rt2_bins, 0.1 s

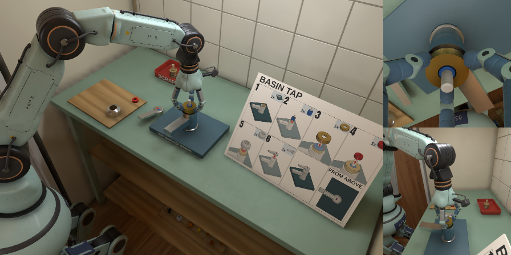R 480 -244 123, 0 -1 -100, -89 -45 0, 40, tips 0 -28 146, 24 14 145, -25 14 145. Base. Camera -186 -751 823, 58 43 -69, 60 -80 0

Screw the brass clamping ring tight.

0 128 128 128 128 128 128 175 128 126 128 130 129 128 126 129 128 128 128 128
